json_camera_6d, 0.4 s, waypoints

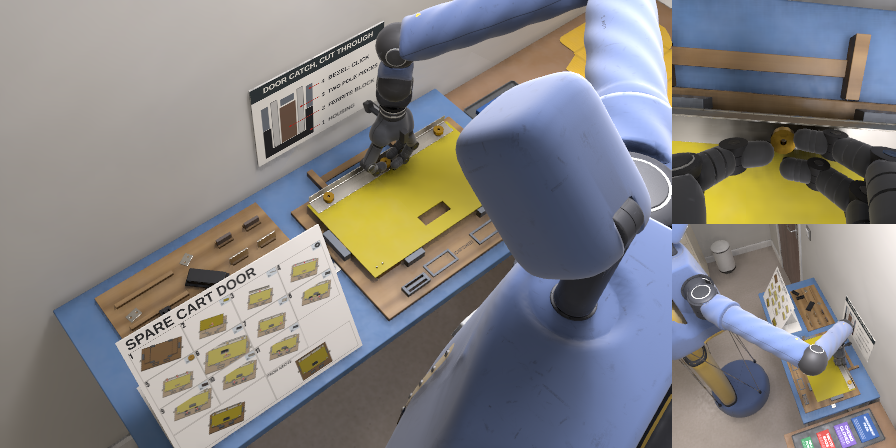R 124 -140 1785, 1 58 81, 78 -51 36, 11, tips 0 -21 158, 15 18 160, -15 7 159. Base. Camera 1402, 1 -58 -81
{"arm": {"position": [0.124, -0.140, 1.785], "rotation": [-0.629, -0.629, 0.457, 0.777, -0.514, 0.363], "gripper": 0.011, "thumb": [0.000, -0.021, 0.158], "index": [0.015, 0.018, 0.160], "middle": [-0.015, 0.007, 0.159]}, "base": [0.000, 0.000, 0.000]}

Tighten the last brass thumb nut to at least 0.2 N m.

{"arm": {"position": [0.125, -0.140, 1.785], "rotation": [-0.599, -0.648, 0.471, 0.801, -0.489, 0.345], "gripper": 0.000, "thumb": [0.000, 0.000, 0.147], "index": [0.015, 0.000, 0.151], "middle": [-0.015, -0.005, 0.152]}, "base": [0.000, 0.000, 0.000]}
